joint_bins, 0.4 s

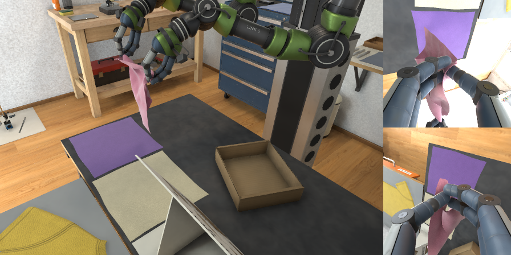R joints 14 -7 117 40 -55 132, 558 -254 285, 46 8 -89, -80 -41 -45, 0, tips 0 -5 143, 12 4 145, -12 7 146. L joints -37 2 107 -36 -53 -126, 542 -55 271, 40 -22 -89, 91 11 39, 0, tips 0 4 145, 12 -3 146, -12 -4 147. Torso joints 820. Base. Camera 826 645 617, -43 -70 -58, -86 51 1

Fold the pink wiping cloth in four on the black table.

126 132 120 113 136 163 0 128 128 128 128 128 128 128 128 128 123 130 125 113 124 133 0 128 128 128 128 128 128 128 128 128 128 128 128 128
